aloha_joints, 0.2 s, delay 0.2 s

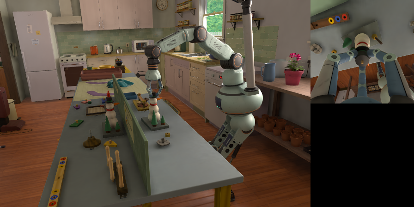R joints -32 45 57 -6 69 157, 549 336 196, 4 0 -100, -55 -84 -2, 27, tips 0 -21 147, 19 11 147, -18 11 146. Torso joints 279. Base. Camera 531 1690 554, 1 -96 -30, -100 1 -5
[-0.555, 0.794, 1.001, -0.098, 1.203, 2.733, 0.19, 0.000, -0.021, 0.147, 0.019, 0.011, 0.147, -0.018, 0.011, 0.146, 0.279, 0.000, 0.000, 0.000]

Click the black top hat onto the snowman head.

[-0.556, 0.781, 0.989, -0.098, 1.228, 2.732, 0.29, 0.000, -0.028, 0.146, 0.024, 0.014, 0.147, -0.024, 0.014, 0.146, 0.279, 0.000, 0.000, 0.000]
